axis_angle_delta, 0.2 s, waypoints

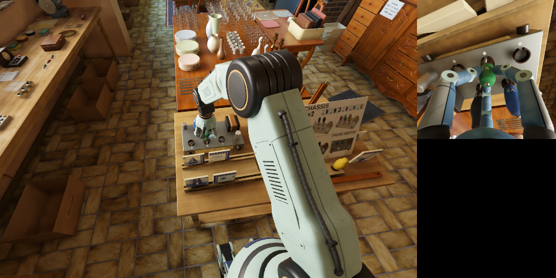R 544 138 107, 3 -3 -100, 71 70 0, 24, tips 0 -19 146, 19 10 145, -17 10 146. Base. Camera 43 200 770, 58 -8 -81, -14 -99 0

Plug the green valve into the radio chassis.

position: 0.0 0.0 -0.6; rotation: -0.35 0.93 -0.15 0.1; gripper: 0.9; thumb: 0.0 1.7 -0.8; index: -2.0 -1.1 -1.1; middle: 2.0 -1.2 -1.1
base: 0.0 0.0 0.0
